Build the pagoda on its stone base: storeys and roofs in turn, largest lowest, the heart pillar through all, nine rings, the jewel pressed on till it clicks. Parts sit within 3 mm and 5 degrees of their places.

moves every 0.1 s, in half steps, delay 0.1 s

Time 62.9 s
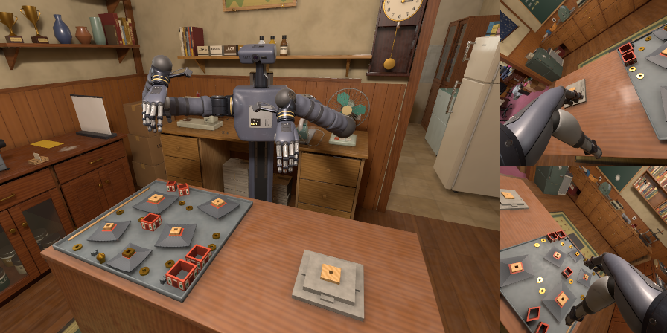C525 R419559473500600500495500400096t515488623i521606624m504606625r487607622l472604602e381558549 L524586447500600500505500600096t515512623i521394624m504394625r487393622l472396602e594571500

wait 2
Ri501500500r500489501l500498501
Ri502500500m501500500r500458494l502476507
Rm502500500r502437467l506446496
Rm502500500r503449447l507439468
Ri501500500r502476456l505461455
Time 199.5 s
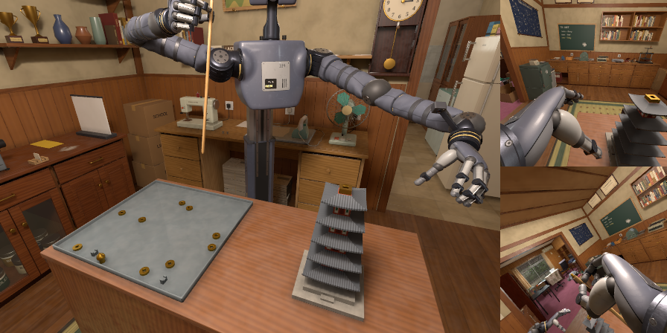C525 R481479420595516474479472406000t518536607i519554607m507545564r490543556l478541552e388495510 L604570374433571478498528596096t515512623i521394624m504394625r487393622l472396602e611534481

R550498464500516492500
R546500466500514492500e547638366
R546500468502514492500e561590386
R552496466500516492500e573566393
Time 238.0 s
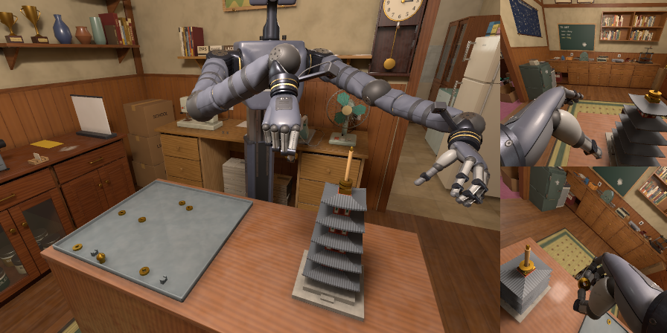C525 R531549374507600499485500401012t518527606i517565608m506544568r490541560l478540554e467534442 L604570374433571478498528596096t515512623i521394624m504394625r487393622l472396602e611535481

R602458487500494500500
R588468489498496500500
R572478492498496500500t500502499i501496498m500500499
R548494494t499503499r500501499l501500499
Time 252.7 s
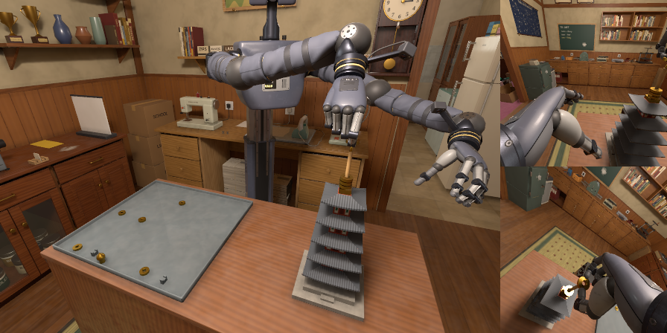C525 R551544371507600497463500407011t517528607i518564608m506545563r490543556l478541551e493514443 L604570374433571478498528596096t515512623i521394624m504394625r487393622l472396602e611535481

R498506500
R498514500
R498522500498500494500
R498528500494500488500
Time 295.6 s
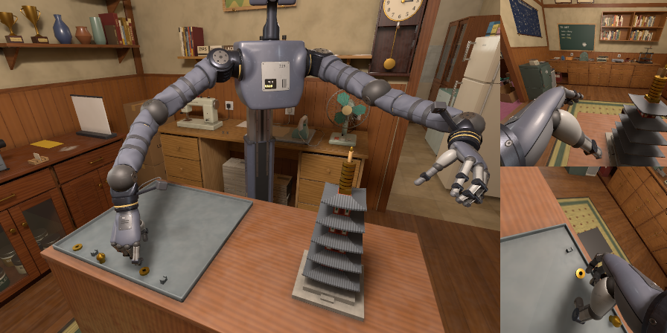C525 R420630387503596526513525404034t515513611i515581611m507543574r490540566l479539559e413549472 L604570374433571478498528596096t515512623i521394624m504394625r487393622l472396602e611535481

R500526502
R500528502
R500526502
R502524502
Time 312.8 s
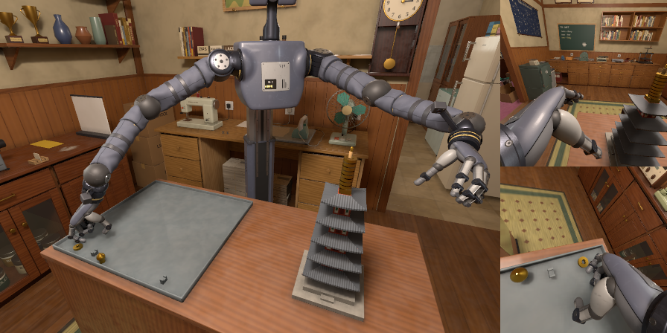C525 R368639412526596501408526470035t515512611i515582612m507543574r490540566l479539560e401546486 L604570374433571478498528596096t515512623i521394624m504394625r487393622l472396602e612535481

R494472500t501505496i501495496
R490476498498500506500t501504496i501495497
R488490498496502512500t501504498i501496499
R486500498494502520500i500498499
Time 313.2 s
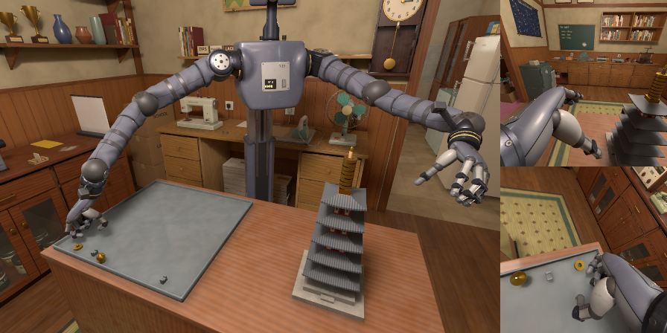C525 R366635412522598500407521470027t516518607i516576608m507543574r490540566l479539560e399543487 L604570374433571478498528596096t515512623i521394624m504394625r487393622l472396602e612535481

R486504496492502524500t500503499i500497499r500500499l500500499
R488504496492502524500t500502500i500498500r499500500l500499500
R490504496494500520500t500501500i500498500l500500499
R486510496496500512500r500500501l501500500
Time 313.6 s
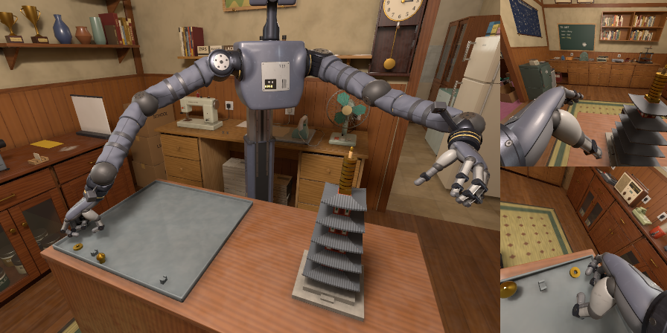C525 R362635411505600494405503470023t516520606i517573607m507543574r490540566l478539559e399544488 L604570374433571478498528596096t515512623i521394624m504394625r487393622l472396602e612535481

R482512496498502506500t500501500i500498500r500501500
R486506498i500500501
R496502500i500501500
Ri500501500
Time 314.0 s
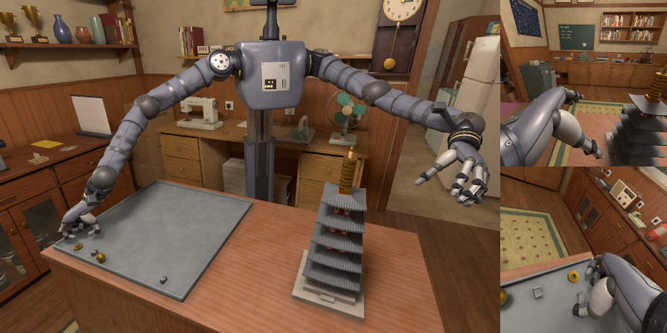C525 R360637410502600493404500471021t516522606i517573608m507543574r490541566l479539559e401546487 L604570374433571478498528596096t515512623i521394624m504394625r487393622l472396602e612535481

Rt500499500
R502496500t500496500i500504500
R504484498t499491505i499508505
R506472496500500498500i499508504
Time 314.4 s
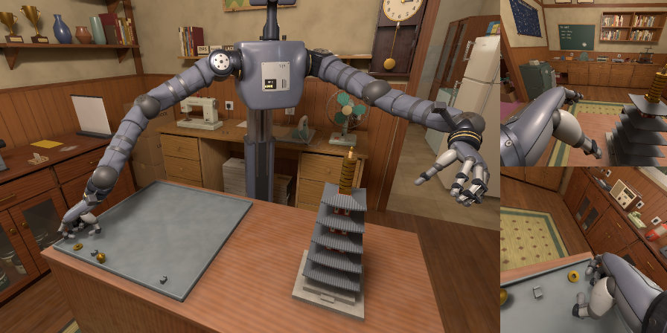C525 R360636410502600493404500471027t516518607i516577609m507543574r490541566l479539559e400545487 L604570374433571478498528596096t515512623i521394624m504394625r487393622l472396602e612535481

R506474494500504492500
R504484494502508484500
R504488494502512478500
R506488494502516474500
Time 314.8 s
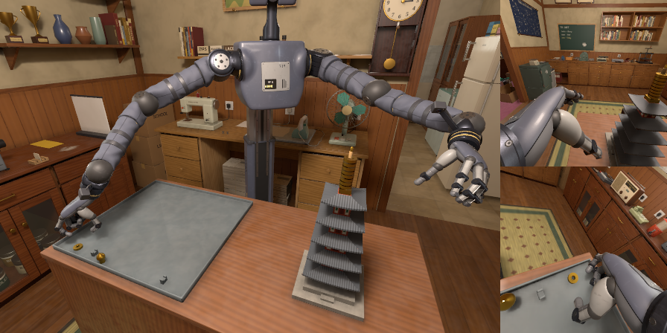C525 R362631408513599493403511476035t515512611i516582612m507543574r490541566l479539559e399543487 L604570374433571478498528596096t515512623i521394624m504394625r487393622l472396602e612535481

R508490494502514476500
R508492492502510480500
R514494490500506488500
R518496488
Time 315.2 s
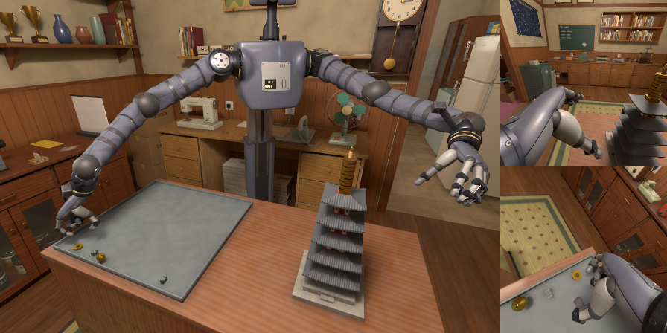C525 R364630407527596493405525485035t515512611i516582612m507543574r490541566l479539559e401544484 L604570374433571478498528596096t515512623i521394624m504394625r487393622l472396602e612535481

R512498492
hold
hold
hold
R500508500
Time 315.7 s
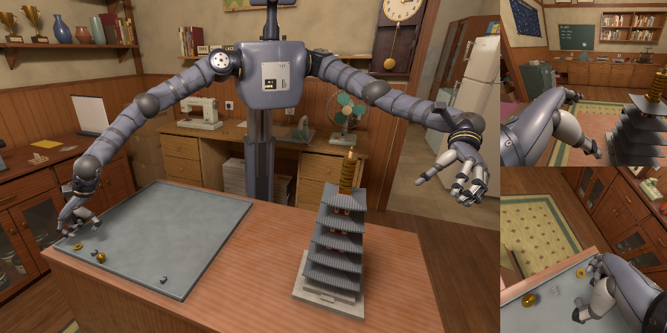C525 R366629405527596493404525485035t515512611i516582612m507543574r490541566l479539559e402544483 L604570374433571478498528596096t515512623i521394624m504394625r487393622l472396602e612535481

R502518500
R504526500
R504528498
R502526500
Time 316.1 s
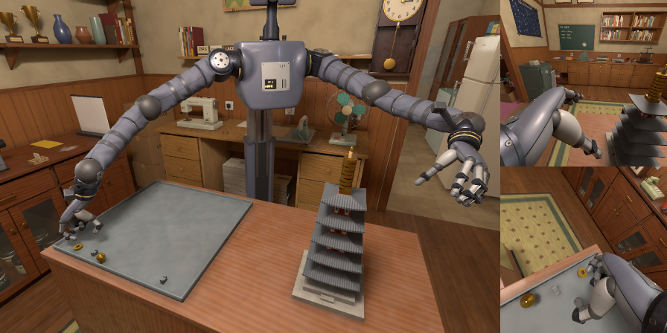C525 R367634405527596493405525485035t515512611i516582612m507543574r490541566l479539559e405548481 L604570374433571478498528596096t515512623i521394624m504394625r487393622l472396602e612535481

R502524502
R500518500
R502512500
R504506506
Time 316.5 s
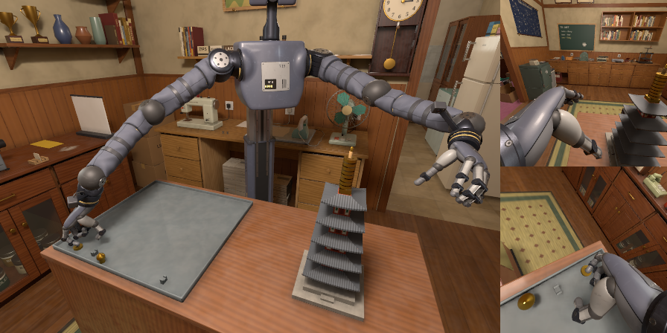C525 R367638405527596493404525485035t515512611i516581611m507543574r490541566l479539559e407550479 L604570374433571478498528596096t515512623i521394624m504394625r487393622l472396602e612535481

R510506514i499501501
R512506518502500498500
R512504518
R508506512i499502502
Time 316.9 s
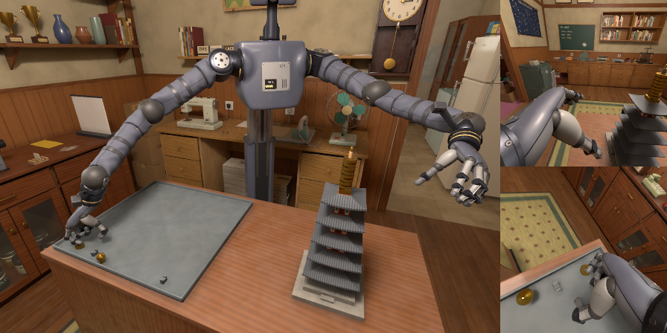C525 R369638408526596493404525485034t515512611i515580611m507543574r490541566l479539559e404549484 L604570374433571478498528596096t515512623i521394624m504394625r487393622l472396602e612535481

R504506506
hold
hold
R498490502t501504496i501498497
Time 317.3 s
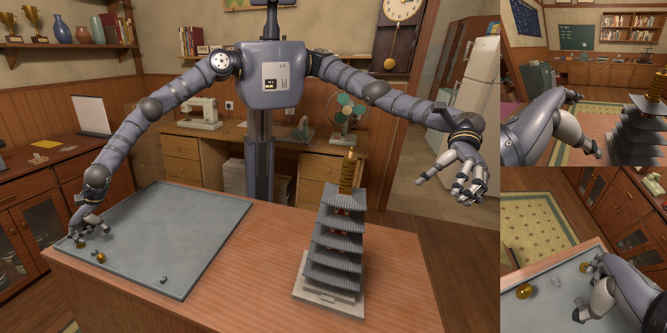C525 R369638409526596493404525485034t515512611i515580612m507543574r490541566l479539559e403548484 L604570374433571478498528596096t515512623i521394624m504394625r487393622l472396602e612535481

R494474500500500500500t501505495i501497496
R488478498498500506500i501496496
R486490500498502512500t500504498i500497498
R488500500498504520500t500504500i500496500
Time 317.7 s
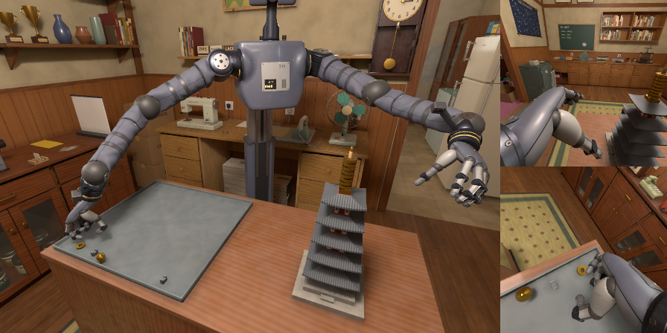C525 R367635409523597492404522485028t516517607i516577608m507543574r490541566l479539559e401546486 L604570374433571478498528596096t515512623i521394624m504394625r487393622l472396602e612535481

R488504498498504526500t500502500i501497499
R488506498498502524500t500502500i500498500
R488506498498502520500i500498499
R486508498498502512500i500499500
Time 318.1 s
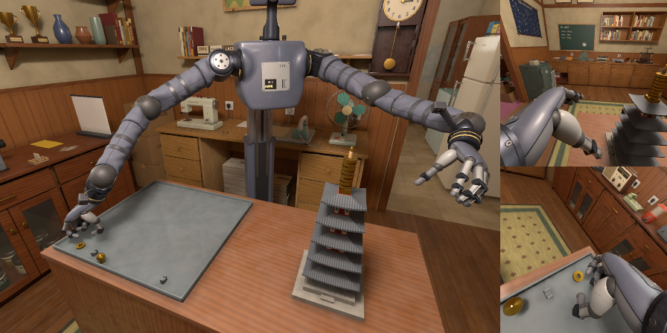C525 R363636408504599490401503487022t516521606i517573607m507543574r490541566l479539559e402548485 L604570374433571478498528596096t515512623i521394624m504394625r487393622l472396602e612535481

R482510500500500506500i500498500
R486506500500500502500i500501501
hold
R500500500i500501500
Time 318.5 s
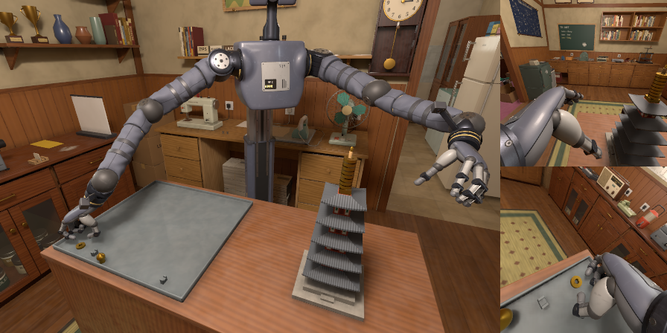C525 R360637408502599490401501487022t516521606i517572608m507543574r490541566l479539559e404549484 L604570374433571478498528596096t515512623i521394624m504394625r487393622l472396602e612535481

hold
R500496500t500497500i499504499
R504484500t499491504i499508504e490482502
R506472500500498498500
R506476500502494492500t499494504i499504504
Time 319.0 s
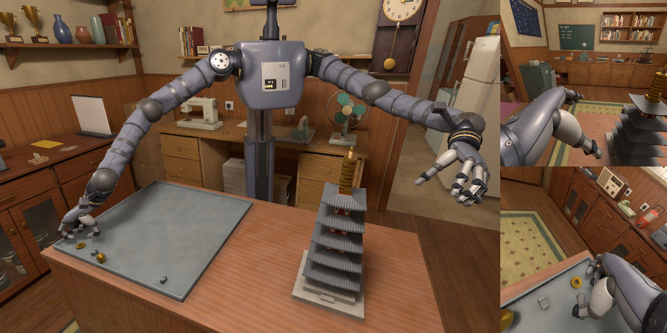C525 R361635408502599490401501487030t516516609i516579610m507543574r490541566l479539559e402546485 L604570374433571478498528596096t515512623i521394624m504394625r487393622l472396602e611535481

R504486500506488486500
R504488500508484480500
R506488498508482476500
R508490498508482476500
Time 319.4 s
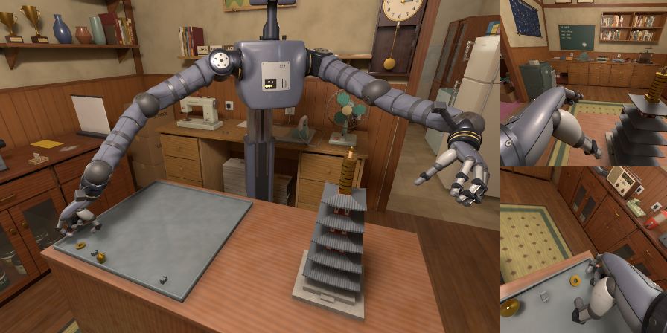C525 R362631408515599495403513478035t515512611i515581612m507543574r490541566l479539559e400543485 L604570374433571478498528596096t515512623i521394624m504394625r487393622l472396602e611535481

R508490498506484482500
R514492500504490490500
R520494502502496496500
R514496502
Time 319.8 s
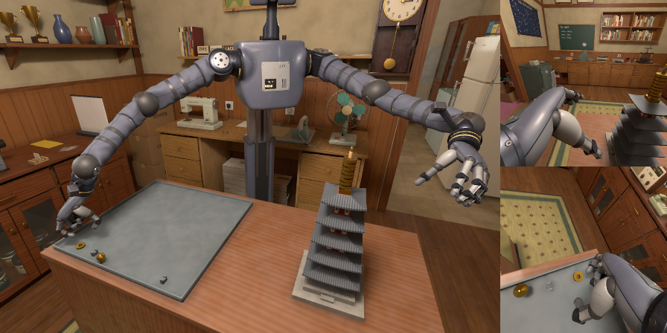C525 R366630408526597501408525470035t515512611i515581612m507543574r490541566l479539559e400543485 L604570374433571478498528596096t515512623i521394624m504394625r487393622l472396602e611535481

R504498500
hold
hold
R502508500
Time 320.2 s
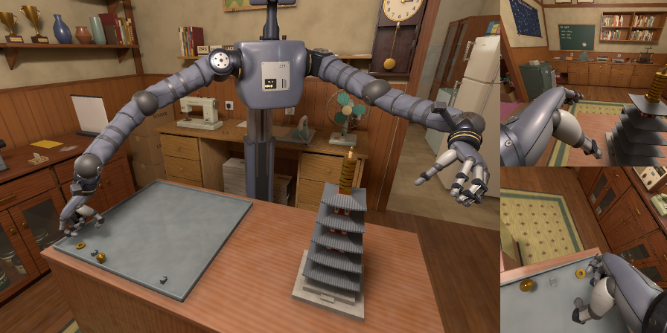C525 R367629408526596501408525470035t515512611i515581612m507543574r490541566l479539559e400542485 L604570374433571478498528596096t515512623i521394624m504394625r487393622l472396602e611535481

R504518500
R504524500
R504528500
R502526500
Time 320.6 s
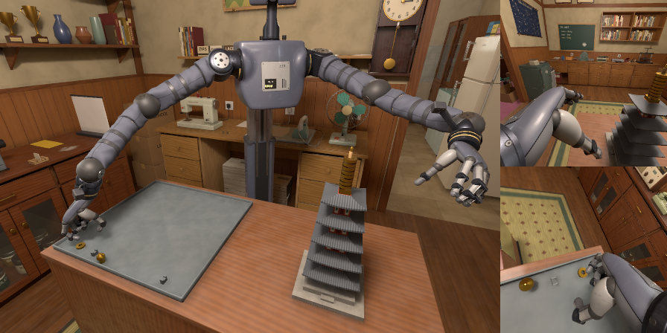C525 R368634408526596501408525470035t515512611i515581612m507543574r490541566l479539559e402546483 L604570374433571478498528596096t515512623i521394624m504394625r487393622l472396602e611535481

R502524502
R500516502
R500512502
R504506506
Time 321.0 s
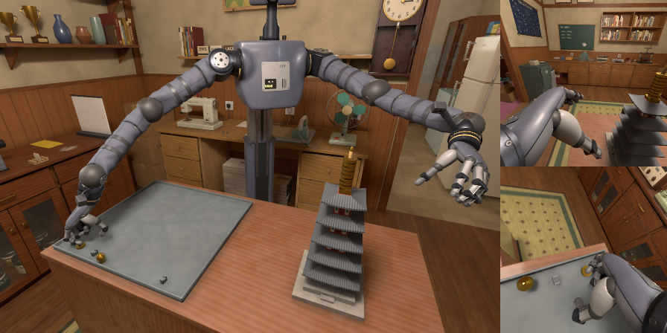C525 R368638408526597501408525470035t515512611i515580612m507543574r490541566l479539559e405548482 L604570374433571478498528596096t515512623i521394624m504394625r487393622l472396602e611535481

R510504514500500498500i500502500
R510504518
R510504518
R508504512i500502501
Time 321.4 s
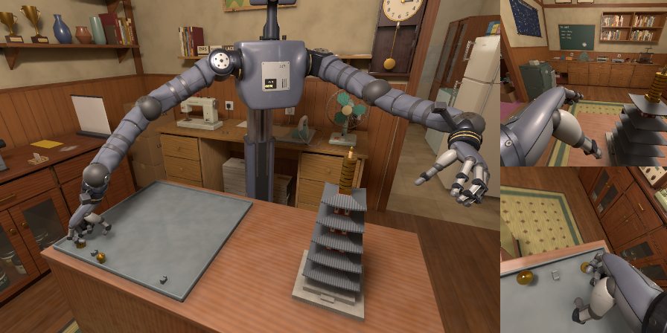C525 R370638411527596501408525470035t515512611i515581611m507543574r490541566l479539559e401547486 L604570374433571478498528596096t515512623i521394624m504394625r487393622l472396602e611535481

hold
hold
hold
R498486500t501505495i501495496
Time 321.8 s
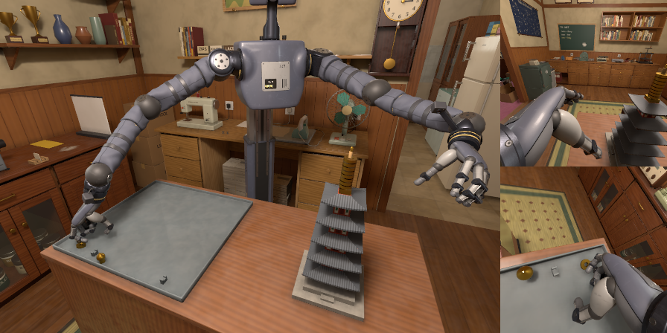C525 R370639412527596501408526470035t515512611i515582612m507543574r490541566l479539559e401546486 L604570374433571478498528596096t515512623i521394624m504394625r487393622l472396602e611535481

R494472500500500500500
R488478498498500506500
R488492496496502512500t500504499i500497499
R486498496494502520500t500501500i500499499
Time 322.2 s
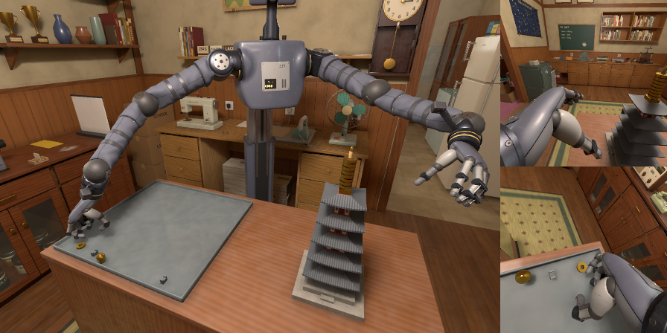C525 R367635411520598499406519470026t516518607i516576608m507543574r490541566l479539559e399544488 L604570374433571478498528596096t515512623i521394624m504394625r487393622l472396602e611535481

R486502498494502526500t500503500i500496499m500500499r500500499l500500499
R490504496494502524500t500501500i500499500m500500501r500500501l500500501
R490506496494500520500t500502500i500497500m500500499r500500499l500500499
R484508496496500512500i500499501m500500501r500500501l500500501
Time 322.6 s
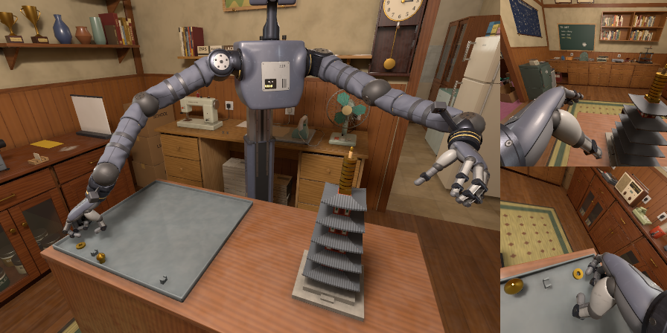C525 R364636410505600494405503470024t516520607i516574607m507543574r490540566l479539559e399545488 L604570374433571478498528596096t515512623i521394624m504394625r487393622l472396602e611535481

R482512496498500506500i500498500r500500499l500500499
R488508498i500501500r500500501l500500501
Ri500501500
Ri500501500
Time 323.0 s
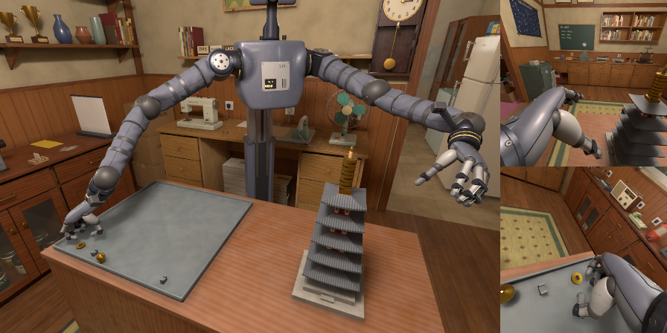C525 R362637409502600493405500470022t516521607i517573608m507543574r490540566l479539560e401547487 L604570374433571478498528596096t515512623i521394624m504394625r487393622l472396602e611535481

hold
hold
R498496496500504500500
R496492492500506500500
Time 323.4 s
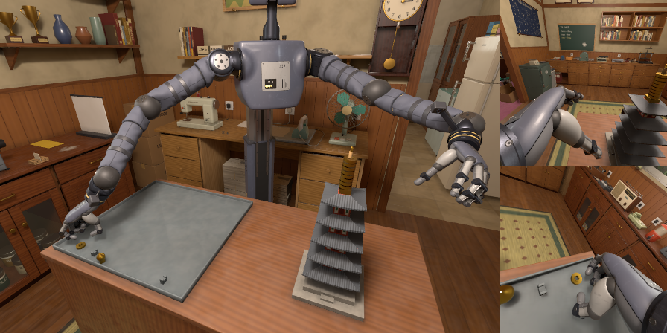C525 R361637409502600493404500471022t516521607i517573608m507543574r490540566l479539560e401547487 L604570374433571478498528596096t515512623i521394624m504394625r487393622l472396602e611535481

R496494492498512500500
R496498494496520500500
R496500494496524500500
R496502494498522500500
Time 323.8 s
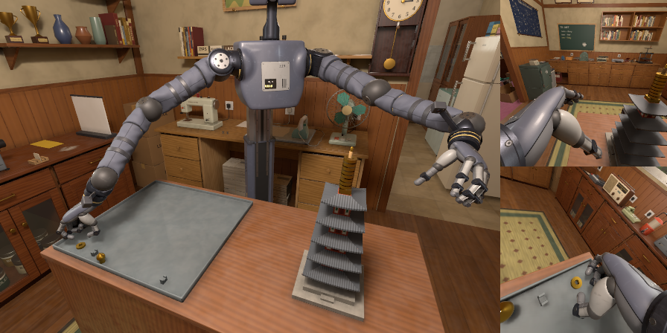C525 R360636407501600491401500484022t516521607i517573608m507543574r490540566l479539560e404549484 L604570374433571478498528596096t515512623i521394624m504394625r487393622l472396602e611535481

R496504492498516500500
R494506492498510500500
hold
R500502498
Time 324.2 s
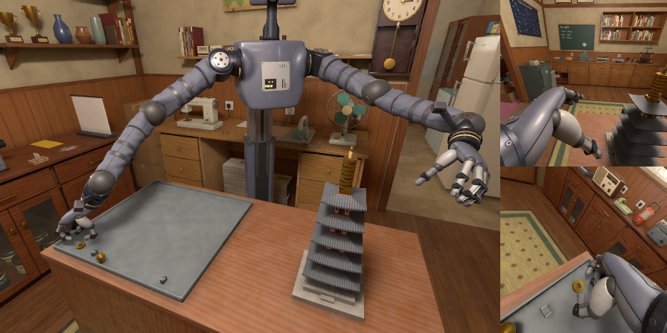C525 R359637406501599490400500493022t516521607i517573608m507543574r490540566l479539560e408551480 L604570374433571478498528596096t515512623i521394624m504394625r487393622l472396602e611535481

R500500500500500500500
hold
R500500500
R500508500
R500518500
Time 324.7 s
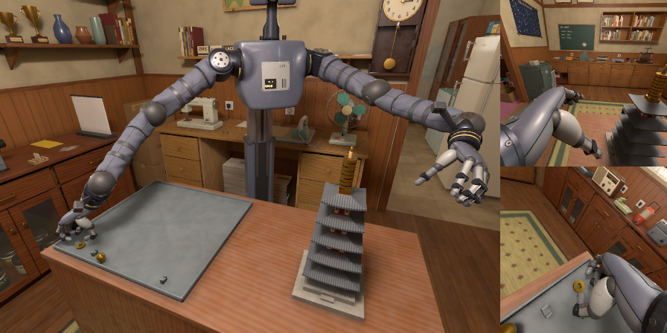C525 R359638406501599490400500493022t516521607i517573608m507543574r490540566l479539560e408552480 L604570374433571478498528596096t515512623i521394624m504394625r487393622l472396602e611535481

R500524500
R502524500
R500518500
R500514502
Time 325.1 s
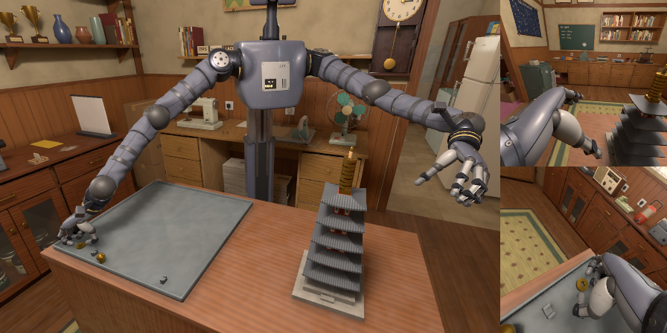C525 R359643406501599490400500493022t516521607i517573608m507543574r490540566l479539560e413555477 L604570374433571478498528596096t515512623i521394624m504394625r487393622l472396602e611535481

hold
hold
hold
Rt501504500i500496500
Rt501505500
